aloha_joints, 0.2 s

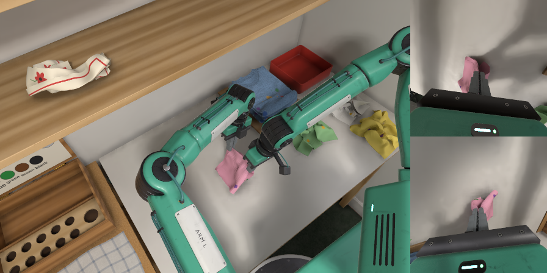R joints 126 29 -123 124 102 -47 83, 474 -52 92, 15 25 -96, -7 97 24, 2. L joints 107 1 -108 76 112 -92 -105, 583 -45 93, -10 23 -97, 8 -97 -24, 3. Torso joints 473. Base. Camera 134 279 938, 52 -26 -81, -53 -84 -7
[1.866, 0.024, -1.887, 1.323, 1.950, -1.613, -1.836, 0.02, 2.195, 0.504, -2.154, 2.162, 1.773, -0.820, 1.441, 0.02, 0.473, 0.000, 0.000, 0.000]

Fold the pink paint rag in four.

[1.838, -0.061, -1.900, 1.238, 1.939, -1.628, -1.832, 0.00, 2.173, 0.589, -2.192, 2.193, 1.728, -0.793, 1.400, 0.01, 0.475, 0.000, 0.000, 0.000]
